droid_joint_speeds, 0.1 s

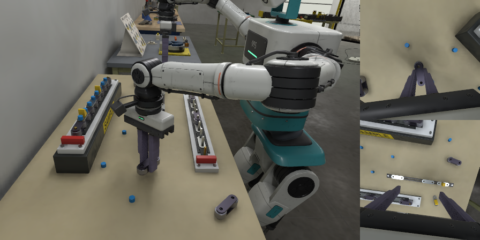R joints 133 48 -121 100 -63 88 -137, 449 -268 187, 0 0 -100, 0 -100 0, 128. L joints 104 54 -109 94 -82 81 -91, 489 309 43, 0 0 -100, 77 -64 0, 22. Torso joints 339. Base. Camera 454 874 479, -7 -88 -46, -100 5 5

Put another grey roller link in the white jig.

[-0.03, 0.02, -0.02, 0.04, -0.03, -0.04, 0.01, 0.00, 0.23, -0.09, -0.06, 0.91, 0.04, -0.05, 1.75, 0.92, 0.021, 0.000, 0.000, 0.00]
